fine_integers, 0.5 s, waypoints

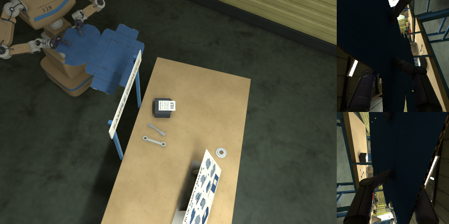R 532 -206 1043, 88 42 23, -23 -4 97, 0, tips 0 -6 145, 0 7 146. L 516 -88 1039, 82 -54 18, 24 4 -97, 0, tips 0 6 145, 0 -7 146. Base. Camera 1764 -784 2525, -25 38 -89, 77 63 6
53157,-20606,104334,7829,13298,16082,0,0,-570,14479,0,711,14625,51630,-8835,103895,-6451,14670,-16114,0,0,634,14499,0,-665,14634,0,0,0

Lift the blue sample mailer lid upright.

53165,-20000,104498,7792,13273,16087,0,0,1646,13266,0,-3381,11228,51655,-8167,103922,-6440,14645,-16121,0,0,-1704,13174,0,3514,11237,-211,11122,34
